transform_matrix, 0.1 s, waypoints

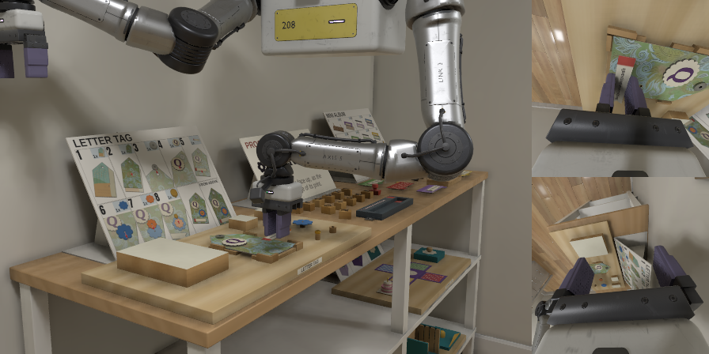R 610 -315 403, 0 0 -100, 0 -100 0, 94. L 253 9 74, 0 0 -100, 0 -100 0, 19. Base. Camera 1193 627 384, -81 -56 -17, -57 82 0
right matrix: 1.000 0.000 0.000 0.610 0.000 -1.000 0.000 -0.315 0.000 0.000 -1.000 0.403; gripper: 0.094
left matrix: 1.000 0.002 0.001 0.253 0.002 -1.000 0.000 0.009 0.001 0.000 -1.000 0.074; gripper: 0.019
base: 0.000 0.000 0.000

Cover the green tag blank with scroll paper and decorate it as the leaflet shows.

left matrix: 1.000 0.011 0.002 0.252 0.011 -1.000 0.000 0.009 0.002 0.000 -1.000 0.054; gripper: 0.000
